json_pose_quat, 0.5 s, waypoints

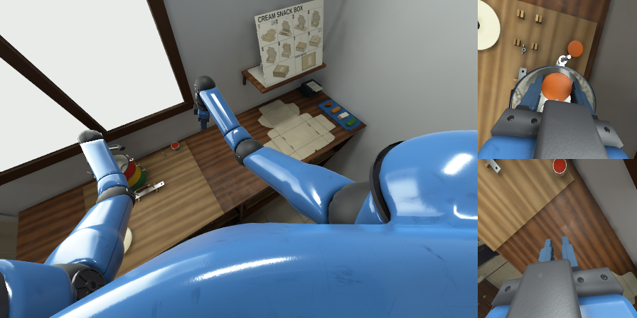R 669 15 280, 6 20 -98, 98 -20 1, 20. L 585 528 176, -11 35 -93, 95 32 1, 56. Base. Camera 95 -17 893, 48 -13 -87, -25 -97 0
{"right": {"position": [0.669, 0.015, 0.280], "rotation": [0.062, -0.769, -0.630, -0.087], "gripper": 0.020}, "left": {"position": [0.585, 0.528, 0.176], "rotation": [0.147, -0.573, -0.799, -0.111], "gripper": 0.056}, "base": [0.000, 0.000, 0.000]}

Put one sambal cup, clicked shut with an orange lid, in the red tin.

{"left": {"gripper": 0.071}}
